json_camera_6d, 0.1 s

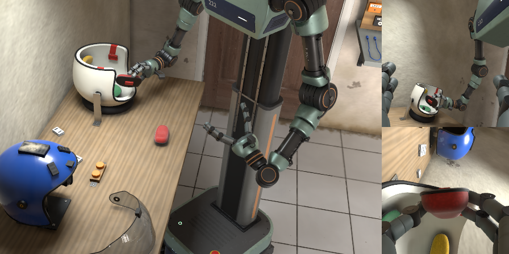R -251 -201 2095, -63 49 -61, 24 -62 -75, 45, tips 0 -31 144, 12 34 146, -12 29 146. L 116 -33 1632, -54 -81 21, 82 -46 33, 126, tips 0 75 145, 12 -74 147, -12 -74 147. Base. Camera 1321, 7 -78 -62
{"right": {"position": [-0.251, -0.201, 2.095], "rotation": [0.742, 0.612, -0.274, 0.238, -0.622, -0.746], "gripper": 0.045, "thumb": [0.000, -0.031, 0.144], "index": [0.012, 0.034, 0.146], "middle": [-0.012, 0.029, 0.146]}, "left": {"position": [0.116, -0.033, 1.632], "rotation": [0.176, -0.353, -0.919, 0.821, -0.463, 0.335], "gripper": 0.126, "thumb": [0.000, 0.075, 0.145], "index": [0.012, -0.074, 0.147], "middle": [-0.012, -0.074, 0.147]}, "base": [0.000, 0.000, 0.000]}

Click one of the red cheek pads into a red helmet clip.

{"right": {"position": [-0.302, -0.214, 2.096], "rotation": [0.661, 0.536, -0.525, 0.119, -0.766, -0.632], "gripper": 0.031, "thumb": [0.000, -0.001, 0.133], "index": [0.012, 0.006, 0.139], "middle": [-0.012, 0.008, 0.140]}, "left": {"position": [0.115, -0.032, 1.632], "rotation": [0.175, -0.352, -0.920, 0.821, -0.463, 0.334], "gripper": 0.126, "thumb": [0.000, 0.075, 0.145], "index": [0.012, -0.074, 0.147], "middle": [-0.012, -0.074, 0.147]}, "base": [0.000, 0.000, 0.000]}
